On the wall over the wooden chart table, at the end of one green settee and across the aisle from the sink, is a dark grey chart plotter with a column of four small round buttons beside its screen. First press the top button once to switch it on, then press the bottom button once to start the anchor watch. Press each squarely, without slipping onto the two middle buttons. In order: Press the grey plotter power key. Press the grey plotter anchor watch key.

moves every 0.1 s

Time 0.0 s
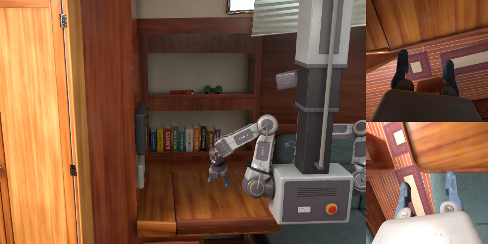C515 R636695760457590490493508599072e704632722 L540695720506593537592509463072e587615686

hold
B501500502
B502501507
B504503515
B506504523
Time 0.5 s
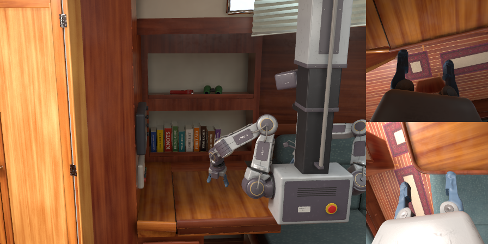C515 R634695761457590489491508599072e702632725 L538695719506593538593509465072e586615686

B508505531
B510506538
B511508545
B513509551
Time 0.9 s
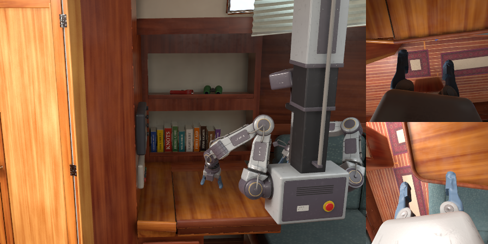C515 R620695765458590485481508598072e692632736 L530695713501592538596509475072e581615685

B515510557
B516511563
B517512568
B518513573
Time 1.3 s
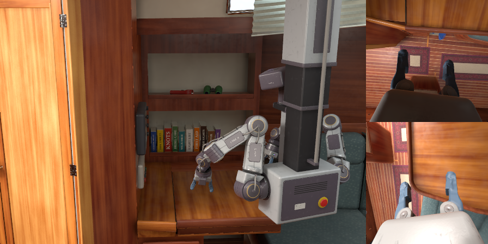C515 R597695768462590477463508593072e673632752 L518695700495592538599509493072e573615682

B519513577
B520514580
B521515582
B521515584
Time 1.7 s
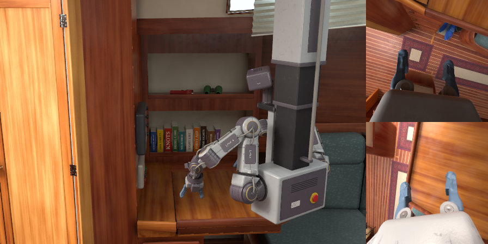C515 R567695765468590469443508581072e645632768 L506695681486592535598509516072e564615676

B521515585
B521515585
B522515585
B521515585
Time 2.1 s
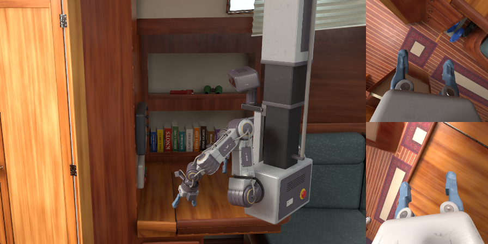C515 R537695755477590462424508565072e611632777 L499695657477592531591509540072e556615668

B521515583
B520515580
B520514577
B518513574
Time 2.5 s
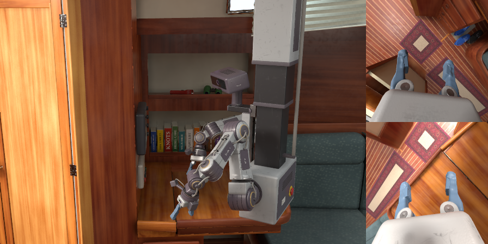C515 R511695738487590458411508545072e578632777 L497695634471592525579509561072e550615658

B517512569
B516511564
B515510559
B514509553
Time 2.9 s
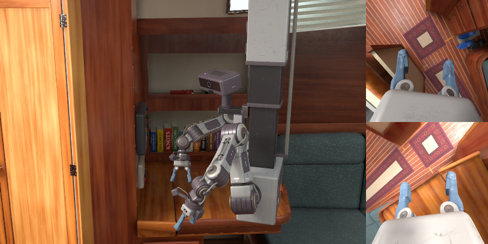C515 R494695720495590456404508527072e552632771 L500695616467592518566509575072e548615649

B512508546
B510507539
B508505533
B507504525
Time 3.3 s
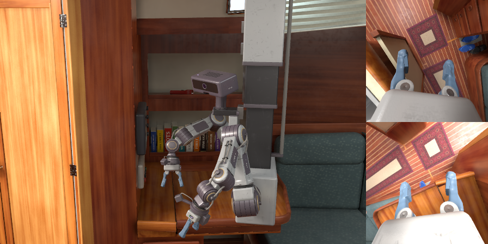C515 R485695707500590456401508515072e537632765 L504695604465592514556509582072e547615643

B505503517
B502502510
hold
hold
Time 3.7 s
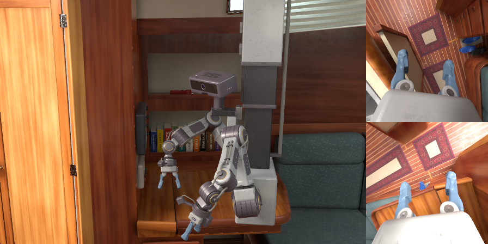C515 R483695703502590456401508511072e532632763 L506695601464593513553509584072e547615642

hold
hold
hold
R499493508498503503460
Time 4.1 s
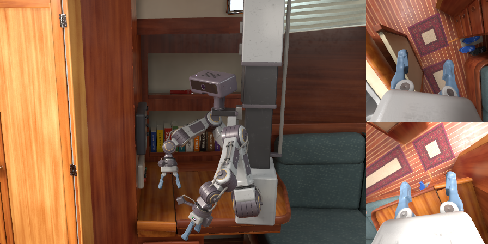C515 R483695704502590456401507511072e533632763 L505695601464593513553509584072e547615642

R499485518495506507460
R498474530492510511460
R497468538490512514460
R496464543489514515460
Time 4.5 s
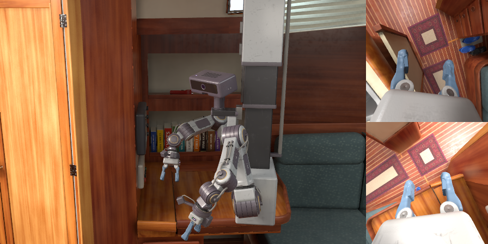C515 R482687713486585449402497522050e541632773 L505695601464593513553509584072e547615642

R496462544489515516460
R497461545489516515460
R497461545489517515464e539526537
R497461545488517515500e532535536
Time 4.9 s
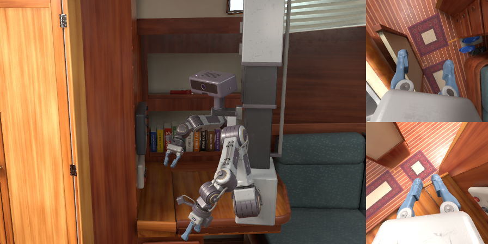C515 R481675727462573443410485540014e555637786 L505695601464593513553509584072e547615642

R496461546488518515500e525541533
R496461546489518514500e520540527
R496462547489519513500e516538522
R497462547489519513500e514534517
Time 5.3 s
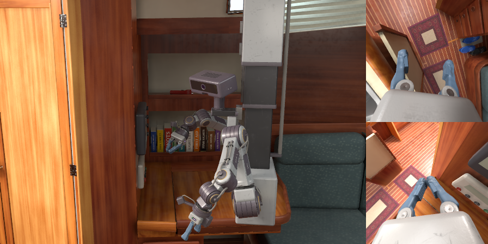C515 R480662742441558444422478559000e562650795 L505695601464593513553509584072e547615642

R497461547488519512500e514528513
R497461548488519512500e513524510
R497461547488520512500
R497461548488520511500
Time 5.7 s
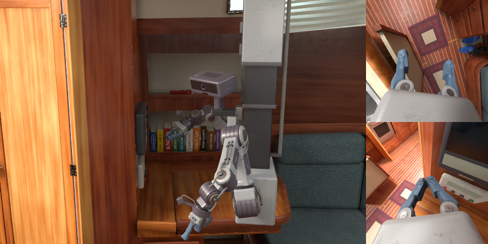C515 R479650757423542452440478577000e566659799 L505695601464593513553509584072e547615642

R497461547488520511500
R497460548488520511500
R497461548488521511500
R498461548487521510500
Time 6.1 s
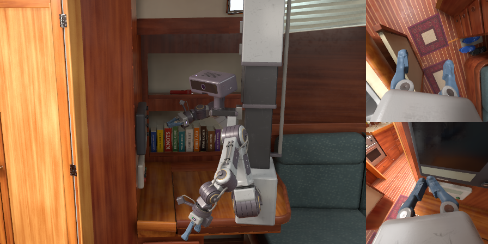C515 R478637772410526466461483590000e569661800 L505695601464593513553509584072e547615642

R498460548487521510500
R499460548487521509500
R499461547487520508500e495494498
R499467540489518507500e493494498
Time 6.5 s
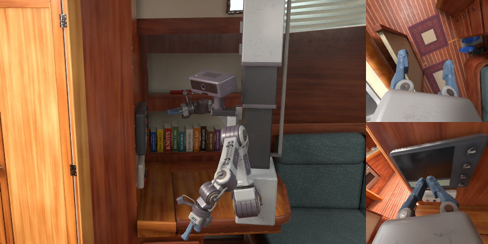C515 R478625788402514484483494598000e570660800 L505695601464593513553509584072e547615642

R499474532491515506500
R499483520
R499491510497505502500
hold
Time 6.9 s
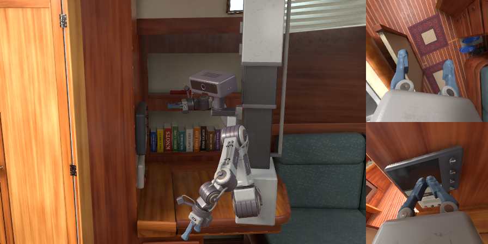C515 R477620794401509493493500600000e568658799 L505695601464593513553509584072e547615642

hold
hold
R490503509
R481506519
R475509526
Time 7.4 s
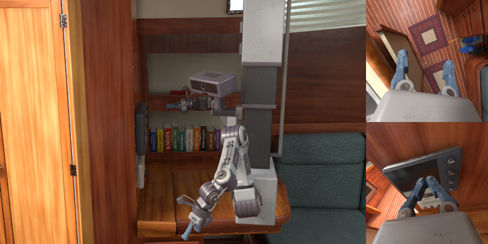C515 R475620796401509493493500600000e567658799 L505695601464593513553509584072e547615642

R474510528
R474510528
R473510529
R469510530
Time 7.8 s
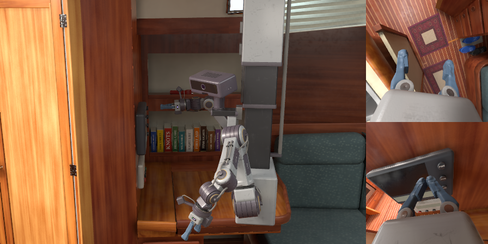C515 R466623805401509493493500600000e563657798 L505695601464593513553509584072e547615642

R465510529
R467508522
R471505514
R477502507
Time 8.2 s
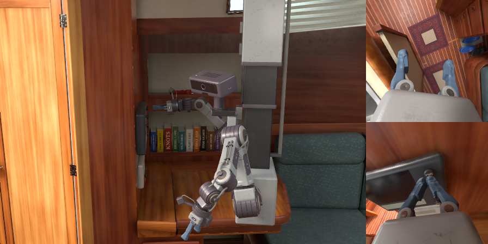C515 R456626813401509493493500600000e556653795 L505695601464593513553509584072e547615642

R481501502
R483500500
R486500499
R490500500
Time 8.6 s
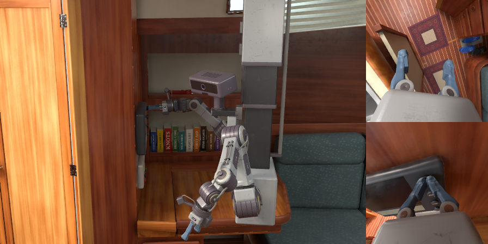C515 R450626813401509493493500600000e551651793 L505695601464593513553509584072e547615642

hold
hold
hold
hold
R504500501
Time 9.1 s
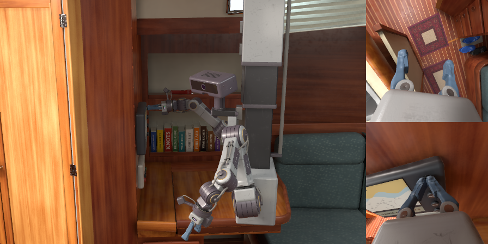C515 R450626813401509493493500600000e550651793 L506695601464593513553509584072e547615642

R512501501
R520505501
R524512501
R523527501500500500500
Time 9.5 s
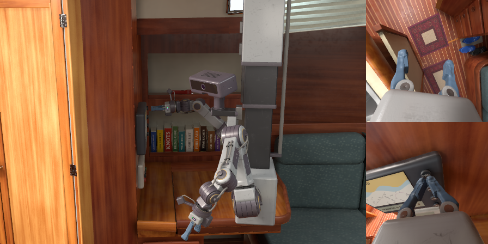C515 R455628814401509494494500600000e555654796 L505695601464593513553509584072e547615642

R518544501
R511559501
R505567500
R500567499
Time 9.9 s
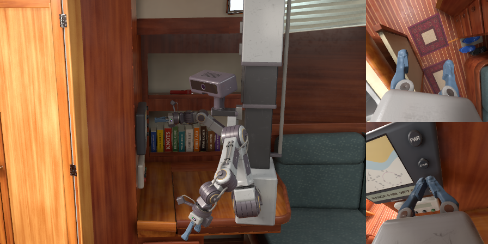C515 R459646814401509494494500600000e564666801 L505695601464593513553509584072e547615642

R495561499
R489547499
R483532499
R481517499
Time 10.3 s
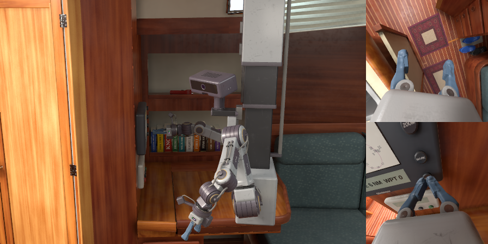C515 R455661814401509494494500600000e567672802 L505695601464593513553509584072e547615642

R481508499
R483503499
R485501499
R490500499
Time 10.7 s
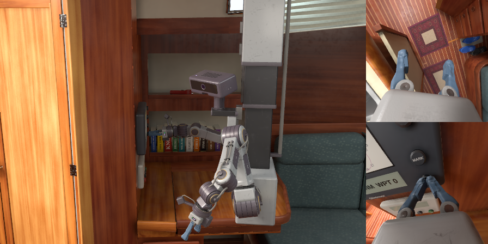C515 R450662813401509494494500600000e563670801 L505695602464593513553509584072e547615642

hold
R503499500
R510499500
R520499501
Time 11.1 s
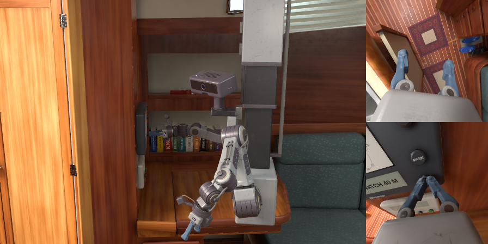C515 R451662813401509494494500600000e563670801 L505695601464593513553509584072e547615642

R526500501
R522501501
R513500501
hold
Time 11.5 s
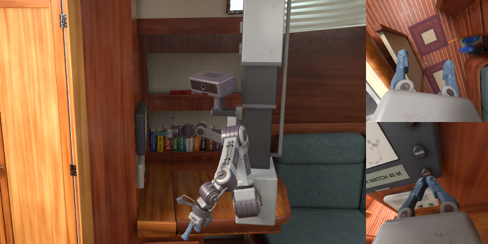C515 R458662814401508494494500600000e569673802 L505695601464593513553509584072e547615642

hold
hold
hold
R510501501500500495540
R520501501501500490540
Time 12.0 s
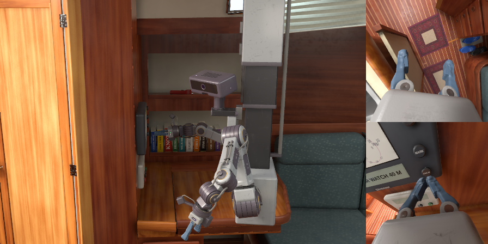C515 R459662814401511494494500600001e569673802 L505695601464593513553509584072e547615642

R532501502501500484540
R539502502501500481540
R543503502501500478540
R545504503501500477540
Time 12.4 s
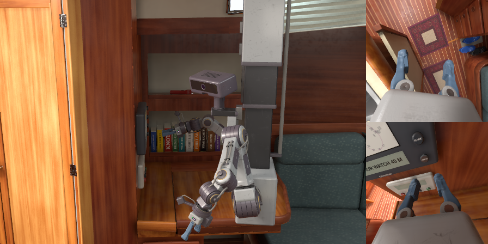C515 R471663815405531495494500600034e572673802 L505695601464593513553509584072e547615642

R545504503501500477540
R544503502501500477534
R537502501501499480500
R528502500501499484500
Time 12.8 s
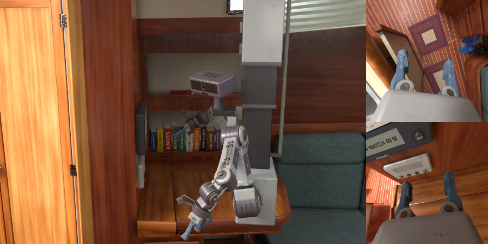C515 R484664816414551495494500600070e572669802 L505695601464593513553509584072e547615642

R518501500
R510501501500500494500
hold
hold
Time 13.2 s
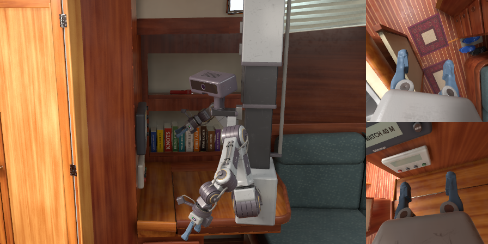C515 R488664816418557495494500600072e572665801 L505695601464593513553509584072e547615642

hold
hold
hold
hold
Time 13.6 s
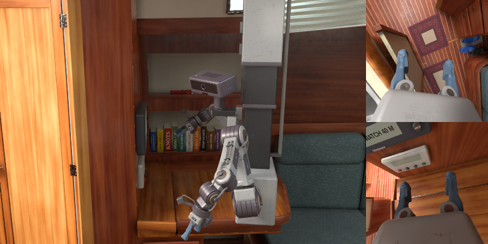C515 R488664816418557495494500600072e572665801 L505695601464593513553509584072e547615642

hold
hold
hold
hold
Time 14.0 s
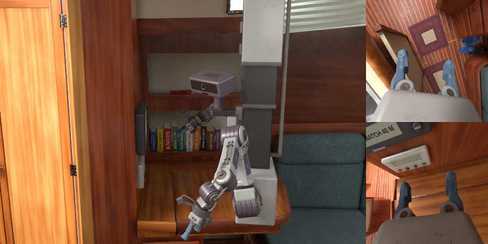C515 R488664816418557495494500600072e572665801 L505695601464593513553509584072e547615642

done
